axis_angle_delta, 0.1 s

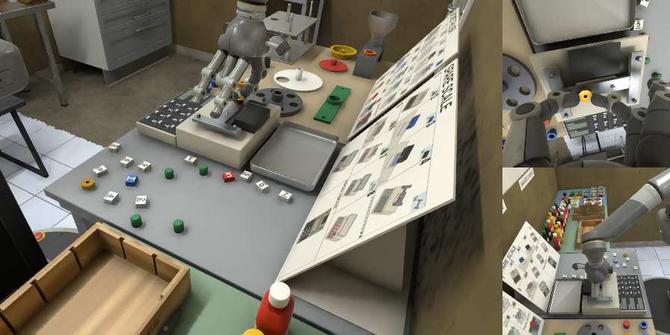R 484 443 97, -2 -13 -99, -15 -98 13, 17, tips 0 -23 158, 30 110 168, 0 18 161, -30 111 168. Camera 847 -177 470, -35 69 -63, 86 50 7

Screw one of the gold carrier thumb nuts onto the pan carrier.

position: 0.0 0.0 0.0; rotation: -0.01 -0.01 -1.00 28.5; gripper: 0.2; thumb: 0.0 0.2 -0.1; index: 0.0 0.0 0.0; middle: 0.0 -0.5 -0.3; ring: 0.0 0.0 0.0
